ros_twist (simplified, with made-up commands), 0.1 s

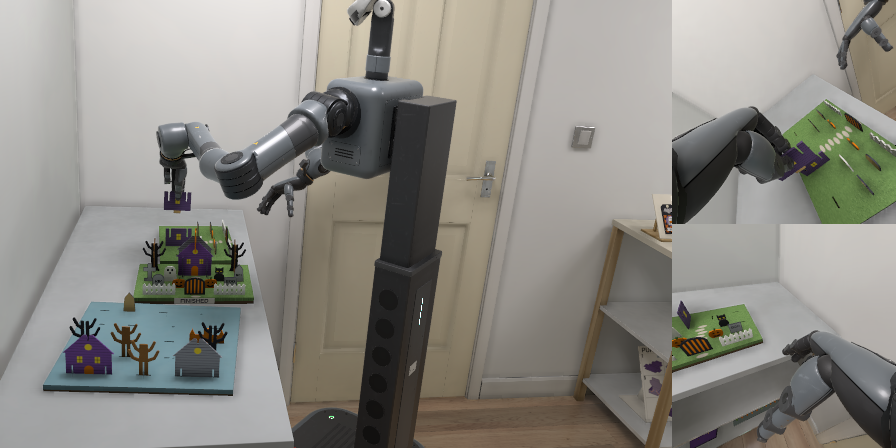R 430 -110 77, -10 52 -85, 99 2 -10, 96, tips 17 -13 122, 29 106 123, 6 107 125, -18 107 121. L 512 264 192, 3 -4 -100, -68 73 -4, 0, tips 17 -39 123, 24 -53 125, 6 -52 124, -14 -42 56. Base. Camera -810 1639 764, 47 -82 -32, -85 -52 9

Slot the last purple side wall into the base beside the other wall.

right_twist: {linear: {x: 0.000, y: 0.000, z: 0.000}, angular: {x: 0.00, y: 0.00, z: 0.00}}
right_gripper: {position: 0.096}
right_thumb: {thumb_x: 0.000, thumb_y: 0.000, thumb_z: 0.000}
right_index: {index_x: 0.000, index_y: 0.000, index_z: 0.000}
right_middle: {middle_x: 0.000, middle_y: 0.000, middle_z: 0.000}
right_ring: {ring_x: 0.000, ring_y: 0.000, ring_z: 0.000}
left_twist: {linear: {x: 0.136, y: -0.148, z: -0.109}, angular: {x: -0.01, y: -0.01, z: 0.09}}
left_gripper: {position: 0.001}
left_thumb: {thumb_x: 0.000, thumb_y: 0.000, thumb_z: 0.000}
left_index: {index_x: 0.000, index_y: 0.000, index_z: 0.000}
left_middle: {middle_x: 0.000, middle_y: 0.000, middle_z: 0.000}
left_ring: {ring_x: 0.000, ring_y: 0.000, ring_z: 0.000}
cmd_vel: {linear: {x: 0.000, y: 0.000}, angular: {z: 0.00}}
